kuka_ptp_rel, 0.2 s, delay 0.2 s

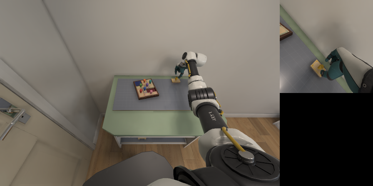R joints 54 38 44 38 -66 -25, 594 -585 81, 0 0 -100, 100 -7 0, 21, tips 15 22 125, 15 72 126, 6 43 74, -10 40 66, -21 39 59. Torso joints 306. Base. Camera 99 -36 622, 60 -26 -76, -38 -93 2

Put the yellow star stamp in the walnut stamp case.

PTP_REL {A1 -1.01, A2 0.18, A3 1.65, A4 0.22, A5 -0.48, A6 0.85}
GRIP(20.4)
